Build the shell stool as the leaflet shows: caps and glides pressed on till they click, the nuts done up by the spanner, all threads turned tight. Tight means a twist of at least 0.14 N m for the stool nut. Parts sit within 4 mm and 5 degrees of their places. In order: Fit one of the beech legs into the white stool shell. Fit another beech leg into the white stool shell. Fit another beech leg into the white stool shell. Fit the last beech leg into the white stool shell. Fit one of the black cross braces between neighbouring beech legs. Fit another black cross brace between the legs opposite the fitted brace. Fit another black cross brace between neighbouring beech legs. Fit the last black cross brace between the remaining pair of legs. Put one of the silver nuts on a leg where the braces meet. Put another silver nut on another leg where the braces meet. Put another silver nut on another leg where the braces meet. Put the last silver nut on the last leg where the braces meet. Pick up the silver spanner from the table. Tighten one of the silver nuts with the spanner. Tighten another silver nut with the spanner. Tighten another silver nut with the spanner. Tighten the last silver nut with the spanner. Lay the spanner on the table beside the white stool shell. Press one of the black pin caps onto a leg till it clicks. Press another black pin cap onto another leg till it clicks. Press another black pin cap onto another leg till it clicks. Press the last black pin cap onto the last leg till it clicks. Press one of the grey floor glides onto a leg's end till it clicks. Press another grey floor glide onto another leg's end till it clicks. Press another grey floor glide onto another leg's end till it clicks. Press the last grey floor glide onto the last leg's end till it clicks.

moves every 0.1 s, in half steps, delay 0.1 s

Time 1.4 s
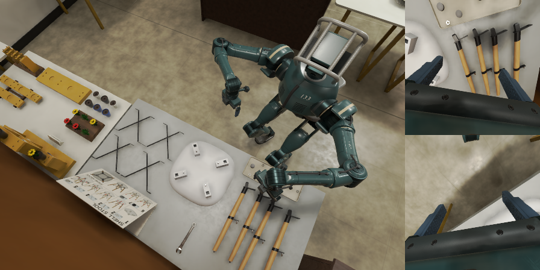C566 R524778414500600500555500416110e510734487 L555757295499600500555500416110e629715301

hold
B504501501
B515502502
B529504504
B542506506
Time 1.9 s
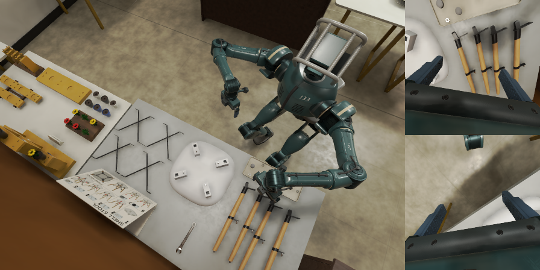C566 R519778410500600500556500417110e505734482 L551756291499600500555500417110e625715297

B551508508
B556509509
B558509509
B555509508
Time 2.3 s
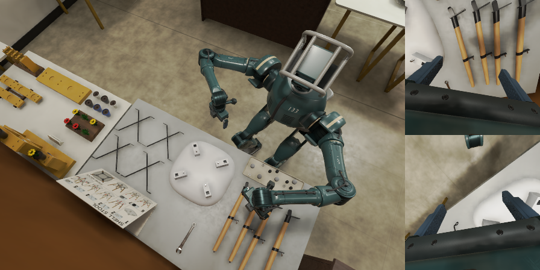C566 R502778390500600500558500418110e486734463 L537757272499600500557500418110e610715281

B549508507
B538506506
B525504504
B511501502
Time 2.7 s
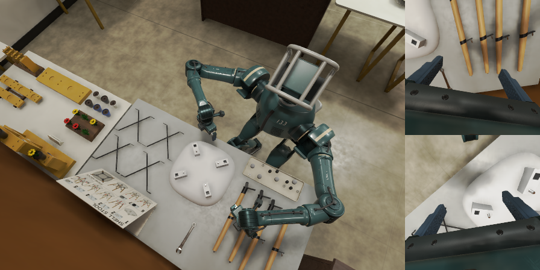C566 R489778376500600500559500419110e472734448 L526757258499600500559500419110e599715268

hold
hold
hold
hold
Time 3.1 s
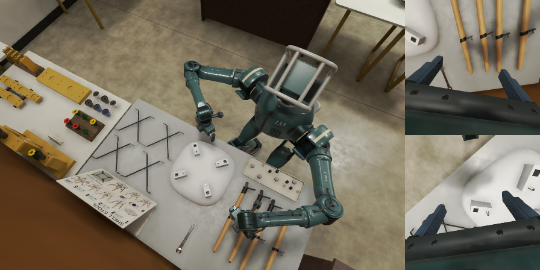C566 R489778376500600500559500419110e471734448 L526757258499600500559500419110e599715268

hold
L492512493490504510460
L481526488480510521460
L473538481471514530460
L467542479465516539460
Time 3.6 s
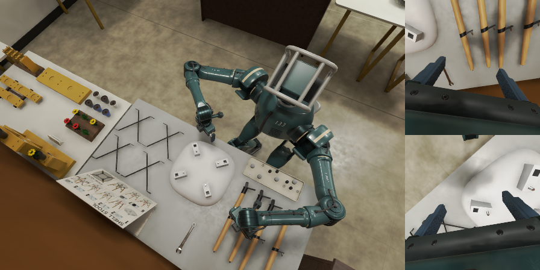C566 R489778376500600500559500419110e471734448 L523760256488599490555498417092e604718266

L464542481460520544463
L465540483460522546500
L468536488461524545500e553534492
L471530494460524544500
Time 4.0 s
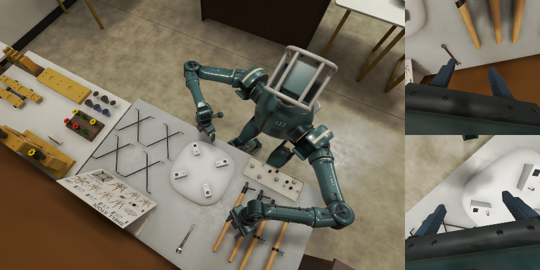C566 R489778376500600500559500419110e471734448 L515770252450579465543487410051e616725264

L472524500460526544500
L477522504462532543500
L483520510465536539500
L487518514465540536500
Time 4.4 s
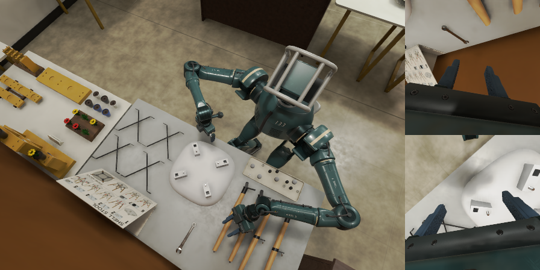C566 R489778376500600500559500419110e471734448 L510775253424552460530474408050e625736263

L494516517469548530500
L502514520471552521500
L510514522473556513500
L514518524473560506500
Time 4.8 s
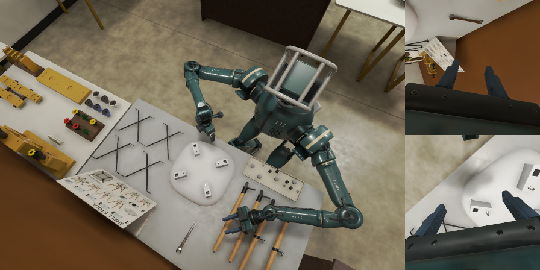C566 R489778376500600500559500419110e471734448 L509779257406528483504457410050e634745265

L518520524474560499500
L524520525475558493500e501506502
L524518525475556489500e492500498
L525526527472554484500e480488493
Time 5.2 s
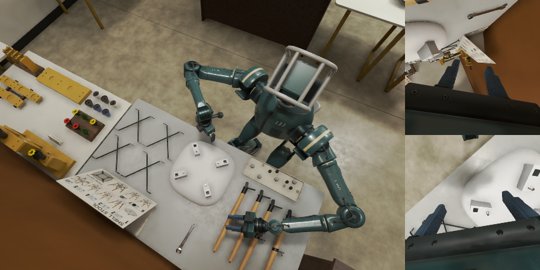C566 R489778376500600500559500419110e471734448 L514783262407531519465441427050e635746265

L523526528468552481500e472482491
L523528528465548476500e470482492
L519532528461542472500
L516536528455536470500
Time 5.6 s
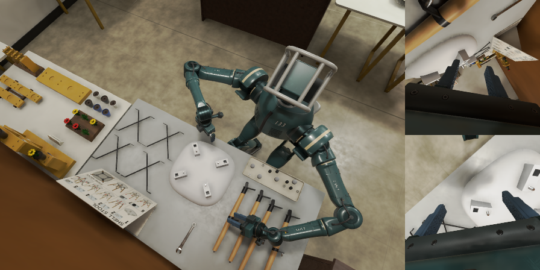C566 R489778376500600500559500419110e471734448 L519789268425553541434435463050e629742264

L512538525453530470500
L511538519451526471500
L510536513453526470500
L508534507452528468500
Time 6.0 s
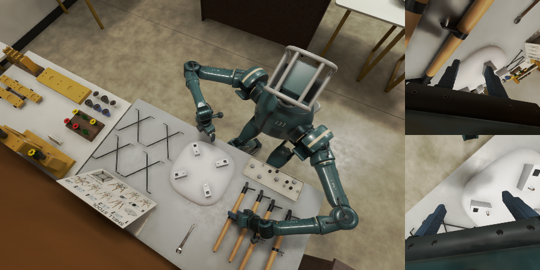C566 R489778376500600500559500419110e471734448 L522798273449580531416446502050e620735263

L505532501452528468500
L507528500453528467500e430462506
L506524499456526468500e425462511
L503520498458524471500
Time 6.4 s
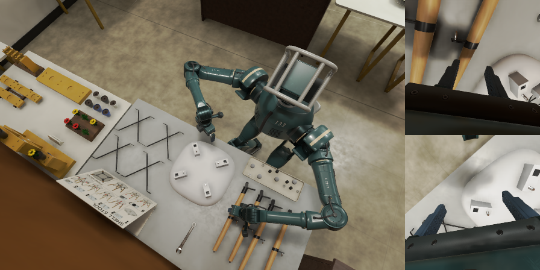C566 R489778376500600500559500419110e471734448 L523804273476597506410475535050e605727264

L502514499465518476500
L502508499474512483500
L500504500486508492500
hold
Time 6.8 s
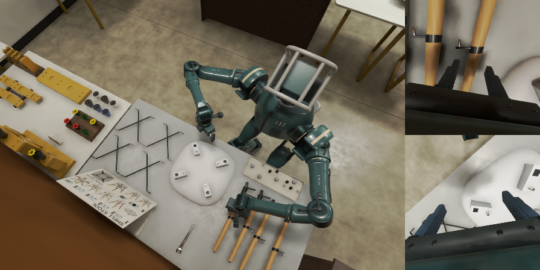C566 R489778376500600500559500419110e471734448 L523807273491598485413500549050e595724267

hold
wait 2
L501502502
hold
hold
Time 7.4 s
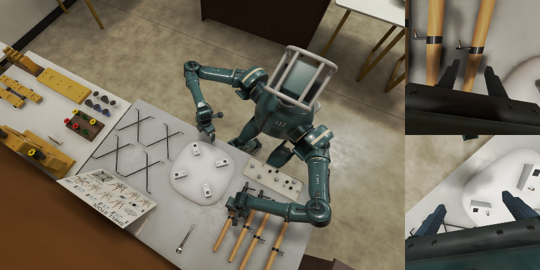C566 R489778376500600500559500419110e471734448 L523808273491598484413500550050e595724266

hold
L497512499
L494528497
L493540495
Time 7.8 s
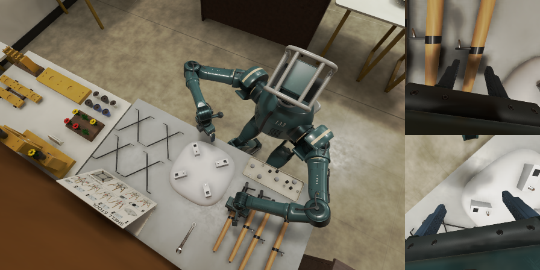C566 R489778376500600500559500419110e471734448 L523811273491598484413500550050e594726266

L492544493
L494538494e492528498
L498526497e498528497
Le501518497
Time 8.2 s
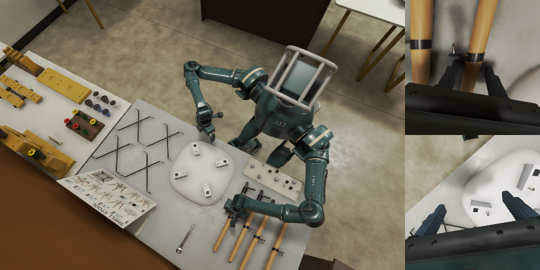C566 R489778376500600500559500419110e471734448 L521818272491598484413500550050e592731266

L500502500
L500500500500500500500
hold
L500500500500500500460
L500500500500500500460
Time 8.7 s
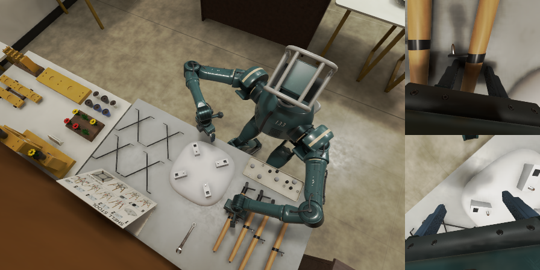C566 R489778376500600500559500419110e471734448 L521819272491598484413500550050e592732266

L500500500500500500460
L500500500500500500462
hold
hold
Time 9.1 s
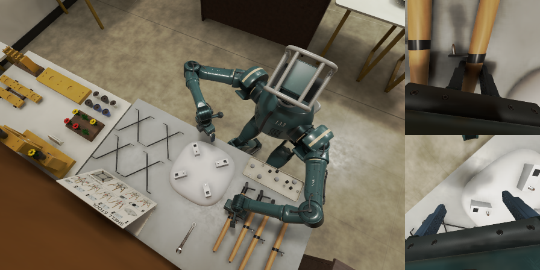C566 R489778376500600500559500419110e471734448 L522819272491598484413500550028e592732266

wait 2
L498470501
L497440502501502502500
L492418507505512509500
L486408515511524515500
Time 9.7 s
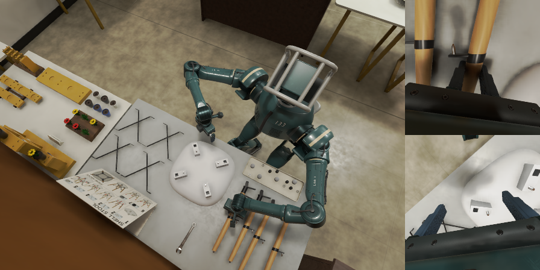C566 R489778376500600500559500419110e471734448 L521810272489598485414498552028e596728265

L478414522516538523500
R502498499499502498460 L475426528518548531500
R515488489497510490460 L476430535520550535500e552504493
R526476478493520483460 L478428538518550536500e548506495
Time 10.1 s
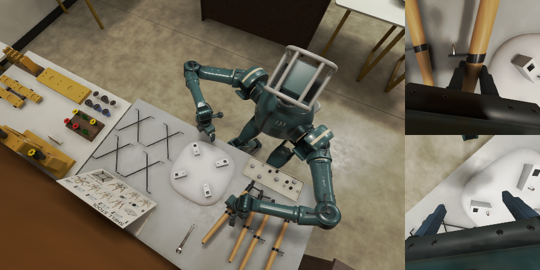C566 R489777375502600500558499418104e471734447 L517792278469595504437476574028e607727264

R539462464490530474460 L479424540516552537500e544512496
R549452456487538466460 L484422541515550538500
R552446450485542462468 L490420543514550540500
R552442447487544461500 L495418544515550542500
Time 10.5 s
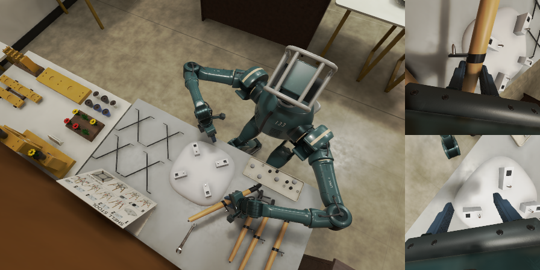C566 R498768367522597488534481408068e471732444 L513775287450581530479454586028e615730263

R550438446487544461500 L499418542515548542500
R548434443486544460500 L503416542513546543500
R543432443488542459500e500490488 L509416543513546543500
R542428444489542458500 L512414541514546545500
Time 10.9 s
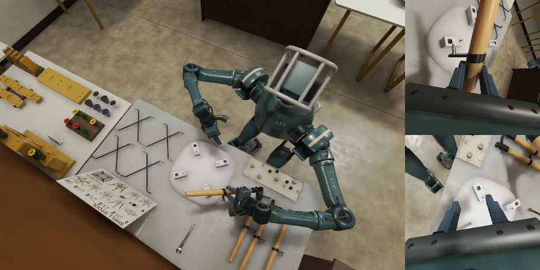C566 R509754354542585468494468405050e470731441 L513757296443559557526447581028e618735263

R539426443488542456500 L517414541514546545500
R536426442488542456500 L521414541514544545500e490514499
R529424442488542456500 L525414539515542547500e486510499
R527422443488540456500 L528416537516542548500e478514499
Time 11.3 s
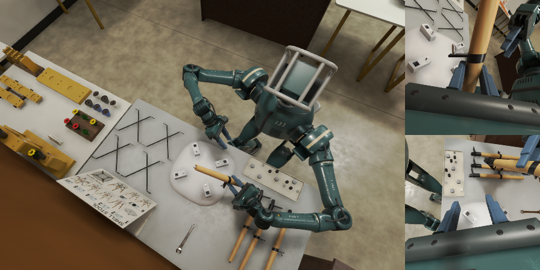C566 R517738342553566447454469417050e470729438 L518738305451534581568456559028e616739262

R523420448488538456500 L532418535516542548500e474516499
R519418450488536456500 L536420530516540548500
R519430452489532460500 L538426526517536546500
R520450451491524468500 L536432523515534542500
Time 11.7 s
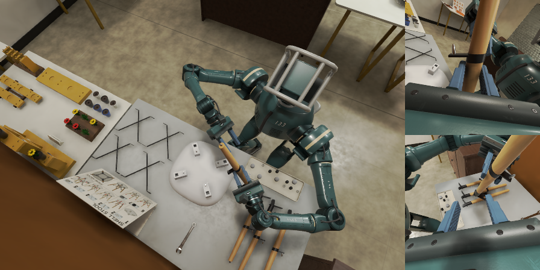C566 R522720330553542427425484436050e471725436 L525720312472509596594482529028e610742262

R524482454496514481500 L531446517513528534500
R524506458 L524460514510520526500
R516510475 L513478506506512515500
R505504493
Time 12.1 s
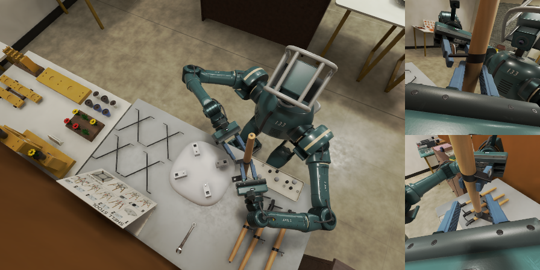C566 R527717320551535421418492443050e472722429 L532710316490496599599503510028e605744263

hold
L501500502
R500500500
R502500499 L500500500
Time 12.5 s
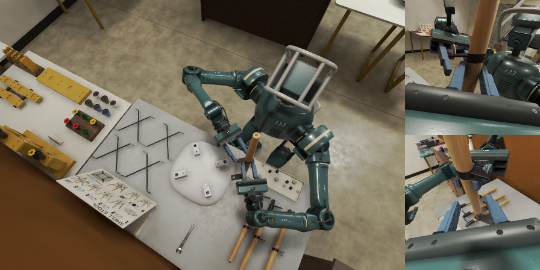C566 R527718320551534421418491444050e472722429 L532710316491495599599504509028e605744263

R505506493
R508512486
R510518478499500498500
R515520473e504492479
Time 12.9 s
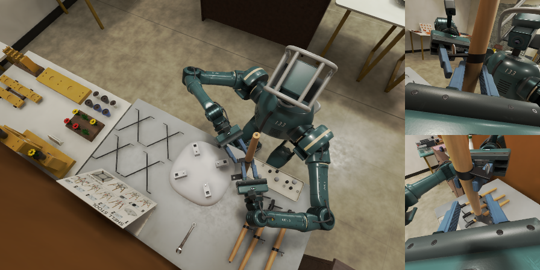C566 R528719318551534421418491443050e472722427 L532710316491495599599504509028e605744263

R520518470e506488474
R520512470
R515510478
R508508486
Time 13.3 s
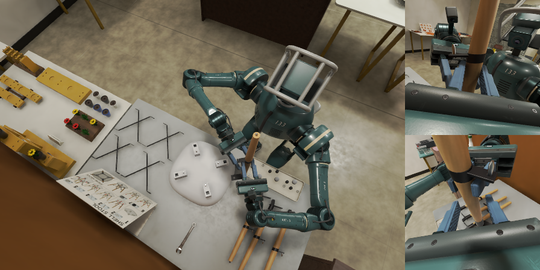C566 R532723311551534421418492443050e473720421 L532710316491495599599504509028e605744263

R503502494
hold
hold
R500500500502500499460
R500500500502500499460
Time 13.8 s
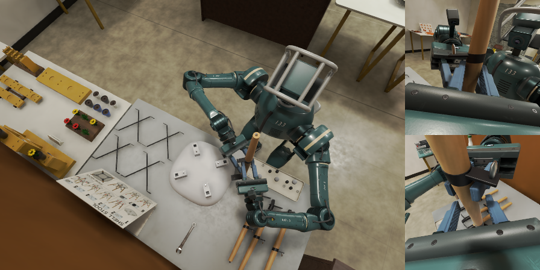C566 R533723310551534421418492443050e473720420 L532710316491495599599504509028e605744263

R500500500500500500460
R501500502500500500460
hold
R500500500
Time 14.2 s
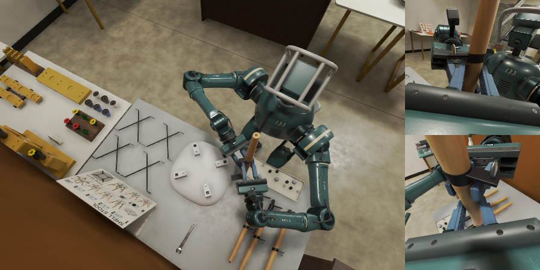C566 R533723310551534421418492443026e473720420 L532710316491495599599504509028e605744263

hold
hold
L500500500500500500523
L498500501
hold
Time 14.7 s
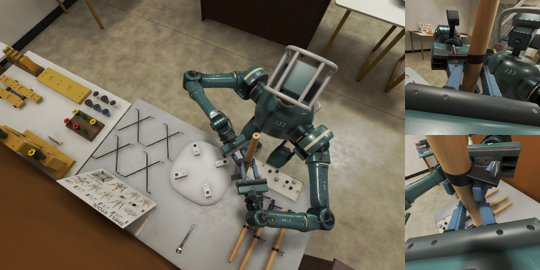C566 R533724310551534421418492443026e473720420 L532710316491495599599504509043e605744263

hold
R500498500
hold
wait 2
L503502473
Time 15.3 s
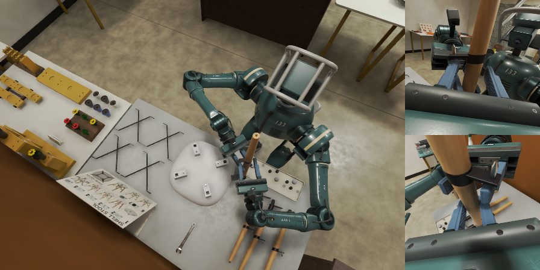C566 R533723310551534421418492443026e473720420 L532710316491495599599504509051e604744263

R498504497498502501500 L508502442500498500500
R488520486499508505500 L523504427499492498500
R473538474499516510500 L536504426498486497500e555490496
R464554458500526512500 L551504432495480496500
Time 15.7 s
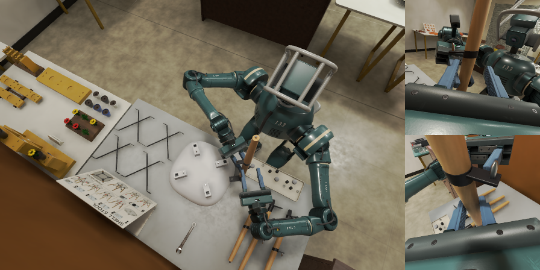C566 R530728307545535418415489449026e474718420 L536711302485496599599502515051e611743262

R457564449501532509500 L559504438494476494500
R460560451503532505500e522462469 L552504454494478494500
R465552455508532502500e506512458 L535504468495484496500
R465550455509534499500e497540451 L525502476496488498500
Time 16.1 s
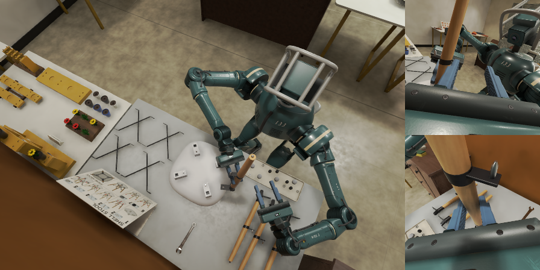C566 R522741296523540411406486469026e478712413 L547711291469501595595500531051e627742263

R466552457510542497500e501544446 L517502486498492497500
R467554459513552495500e513536435 L509500495
R470552464515556494500e525522430 L502500499500500500500
R472550472518556492500e534508430
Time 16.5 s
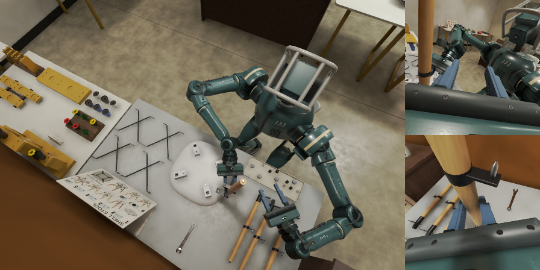C566 R515754287492549413401490504026e481719399 L549712289466502594594499534051e631742264

R476548482523554492500e541500430
R480548489525552491500e547496434
R484544493526550490500
R487538498527544491500
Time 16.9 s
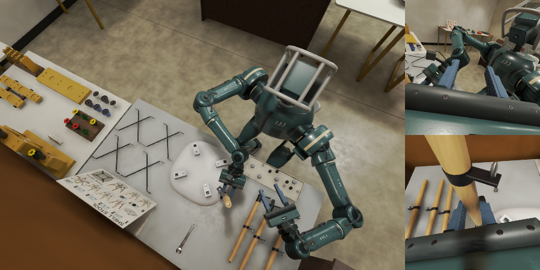C566 R510764284465565433409493541026e490719384 L549712289466502594594499534051e630742264

R492528502523536492500
R496522505518528492500
R498512504511516496500
hold
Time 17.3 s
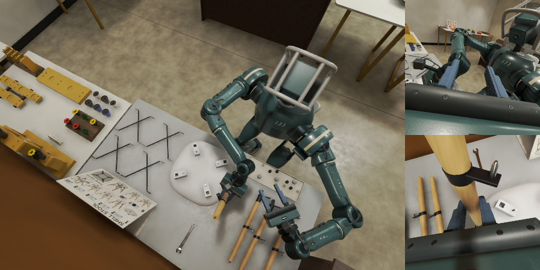C566 R509769284456576452419491558026e497720377 L549712289466502594594499534051e630742264

hold
hold
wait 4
R486492504497502506500
R470484508491504512500
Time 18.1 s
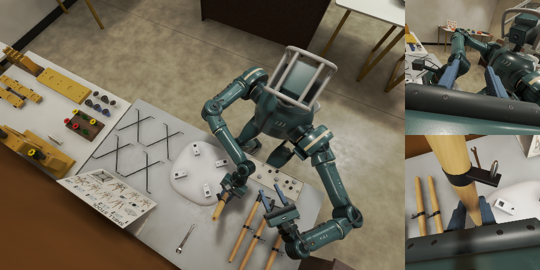C566 R508769285456576452419490558026e497720377 L549712289466502594594499534051e630742264

R454480513488506519500
R446476515485508522500
R444474516485510522500
R447478516485508522500
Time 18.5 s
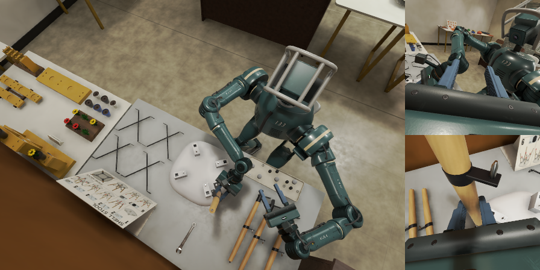C566 R498765287443563448424485564026e494717382 L549712289466502594594499534051e630742264

R457490513490506519500
R470506508494504513500
R486514504497502506500
R497518502
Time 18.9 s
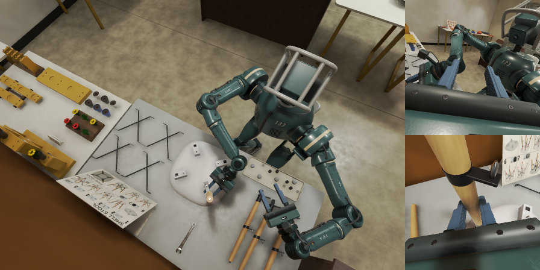C566 R489764290434552446429481568026e492717384 L549712289466502594594499534051e630742264

R500512500
R502508499
hold
hold
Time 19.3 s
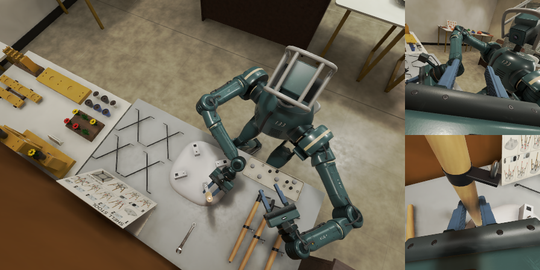C566 R489767290434552446429480568026e492718383 L549712289466502594594499534051e630742264

hold
R500516500
R500532500
R500530500
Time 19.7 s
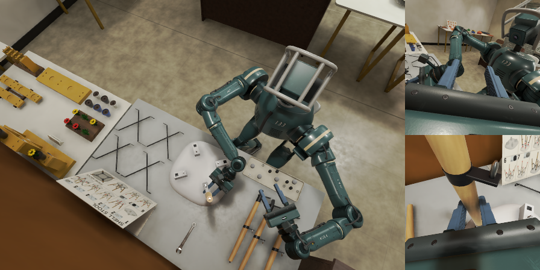C566 R489769290434552446429480568026e491720383 L549712289466502594594499534051e630742264

R501518502
R501510502
hold
hold
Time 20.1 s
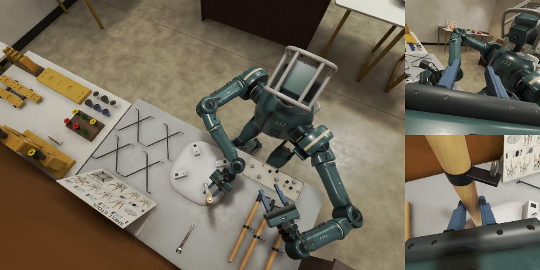C566 R489773290434551446429480568026e491721382 L549712289466502594594499534051e630742264

R500502500500500500516
R500500500
hold
hold
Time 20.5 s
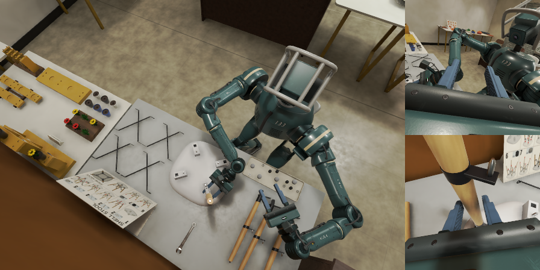C566 R489773290434551446429480568042e491721382 L549712289466502594594499534051e630742264

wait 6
R500502500
hold
hold
hold
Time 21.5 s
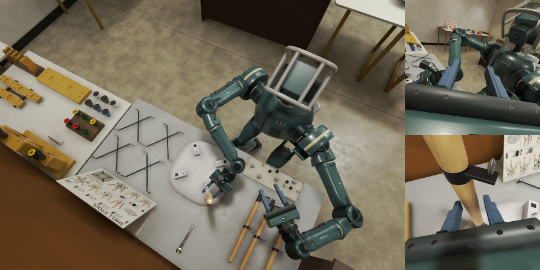C566 R489773290434551446429480568042e491721382 L549712289466502594594499534051e630742264

R512490509 L487520494498496485500
R524482518e503478505 L474542487498492469500
R526480522 L467560482499488454500
R524482521 L461576476498484444500
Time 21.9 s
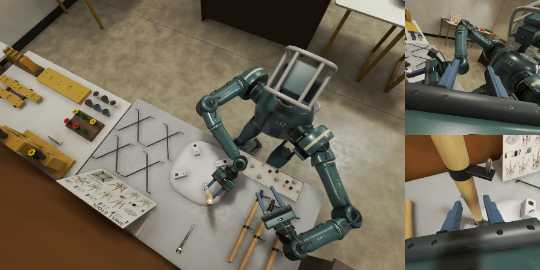C566 R493770293433551446429480568042e492718383 L545720287462510592590480540051e629742264

R516488512 L459586473496482440500
L462586474495480438500
L466586473495480438500
L473588474495478438500
